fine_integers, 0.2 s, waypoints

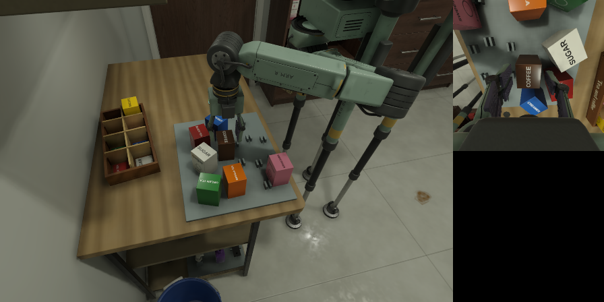R 551 196 904, 0 0 -100, 99 -10 0, 63. Base. Camera 681 687 1410, -17 -64 -75, -97 26 1
55102,19580,90381,23307,21035,-35,6293,0,0,0

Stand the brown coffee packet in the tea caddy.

55171,19472,88869,23299,21037,-27,6296,-1,16,1
